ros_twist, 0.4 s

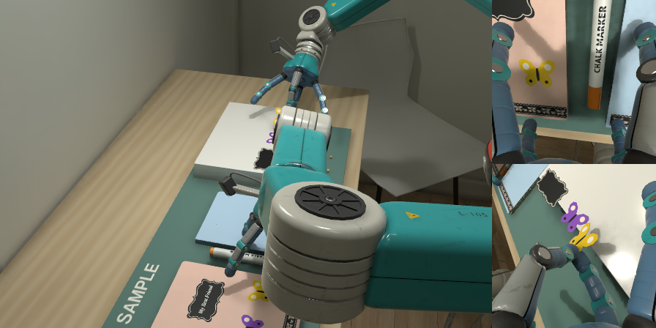R 527 -244 80, 7 81 -58, 6 -58 -81, 0, tips 0 -3 122, 78 0 120, 0 5 122, -78 0 120. L 446 159 44, 12 15 -98, 76 -65 0, 126, tips 0 73 123, 73 0 123, 0 -73 123, -72 0 123. Camera 297 727 625, 26 -78 -57, -95 -32 0

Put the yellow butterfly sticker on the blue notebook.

right_twist: {linear: {x: -0.062, y: 0.218, z: 0.005}, angular: {x: -0.30, y: -0.02, z: 0.00}}
right_gripper: {position: 0.000}
right_thumb: {thumb_x: 0.000, thumb_y: 0.000, thumb_z: 0.000}
right_index: {index_x: -0.003, index_y: 0.000, index_z: 0.002}
right_middle: {middle_x: 0.000, middle_y: 0.000, middle_z: 0.000}
right_ring: {ring_x: 0.003, ring_y: 0.000, ring_z: 0.002}
left_twist: {linear: {x: 0.014, y: -0.008, z: 0.027}, angular: {x: 0.00, y: 0.00, z: 0.00}}
left_gripper: {position: 0.126}
left_thumb: {thumb_x: 0.000, thumb_y: 0.000, thumb_z: 0.000}
left_index: {index_x: 0.000, index_y: 0.000, index_z: 0.000}
left_middle: {middle_x: 0.000, middle_y: 0.000, middle_z: 0.000}
left_ring: {ring_x: 0.000, ring_y: 0.000, ring_z: 0.000}
